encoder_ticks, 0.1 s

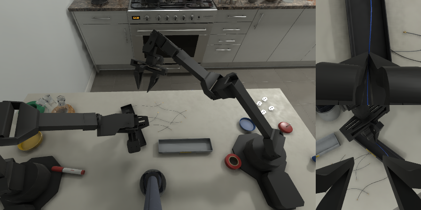R joints 47 53 17 38 112 92, 337 2 201, -49 31 -81, 51 86 2, 40. L joints 75 22 100 -29 58 -83, 256 76 38, 41 6 -91, 11 -99 -2, 0. Camera -87 -8 659, 58 -7 -81, -11 -99 0
2586,2645,2244,2482,3327,3097,40,2896,2301,3186,1717,2711,1098,0

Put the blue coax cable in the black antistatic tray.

2586,2646,2243,2483,3327,3098,40,2899,2316,3195,1711,2693,1112,0
